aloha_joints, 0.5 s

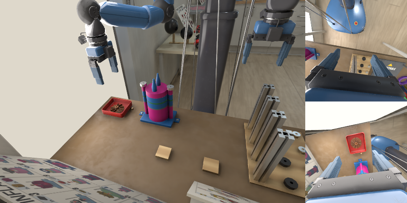R joints 28 -4 108 0 -104 -118, 372 -372 183, 0 0 -100, -100 1 0, 94. L joints -19 -35 137 0 -102 19, 213 171 215, 0 0 -100, 0 100 0, 94. Torso joints 824. Base. Camera 830 22 462, -73 -33 -60, -36 93 -8
[-0.325, -0.614, 2.391, 0.000, -1.777, 0.325, 1.00, 0.495, -0.064, 1.884, 0.004, -1.818, -2.056, 1.00, 0.824, 0.000, 0.000, 0.000]

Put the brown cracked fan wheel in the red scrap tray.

[-0.325, -0.614, 2.391, 0.000, -1.777, 0.325, 1.00, 0.495, -0.059, 1.893, 0.004, -1.836, -2.056, 1.00, 0.824, 0.000, 0.000, 0.000]
